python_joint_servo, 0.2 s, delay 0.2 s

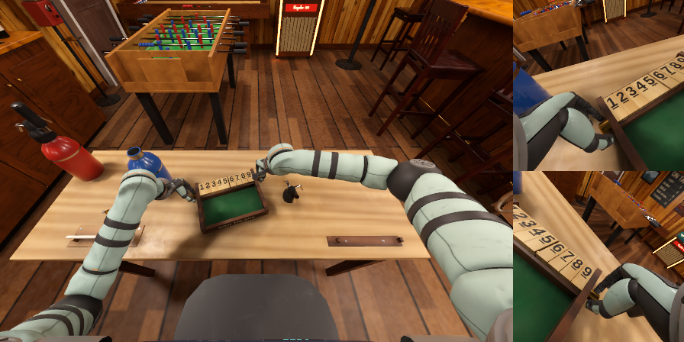R joints 69 36 -75 93 63 -67 85, 512 -12 38, -14 11 -98, 95 30 -10, 3, tips 13 29 104, 13 51 105, 6 38 52. L joints 11 29 -5 118 66 -103 83, 434 229 37, -13 -47 -87, -92 -28 29, 15, tips 13 -20 104, 13 -59 106, 6 -36 62. Torso joints 244. Base. Head 0 46. Camera 138 1 581, 60 0 -80, 0 -100 0
right.servo_j([1.203, 0.622, -1.313, 1.630, 1.096, -1.171, 1.490])
right.gripper.move(0.003)
right.move_thumb(0.013, 0.029, 0.104)
right.move_index(0.013, 0.051, 0.105)
right.move_middle(0.006, 0.038, 0.052)
left.servo_j([0.196, 0.504, -0.085, 2.053, 1.149, -1.800, 1.447])
left.gripper.move(0.015)
left.move_thumb(0.013, -0.020, 0.104)
left.move_index(0.013, -0.059, 0.106)
left.move_middle(0.006, -0.036, 0.062)
torso.move(0.244)
base.move(0.000, 0.000, 0.000)
head.move(-0.001, 0.800)

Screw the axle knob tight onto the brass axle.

right.servo_j([1.201, 0.624, -1.311, 1.637, 1.086, -1.172, 1.496])
right.gripper.move(0.001)
right.move_thumb(0.016, 0.051, 0.094)
right.move_index(0.017, 0.029, 0.095)
left.servo_j([0.199, 0.506, -0.084, 2.051, 1.166, -1.809, 1.457])
left.gripper.move(0.013)
left.move_thumb(0.013, -0.022, 0.104)
left.move_index(0.013, -0.055, 0.106)
left.move_middle(0.006, -0.036, 0.063)
head.move(-0.003, 0.802)
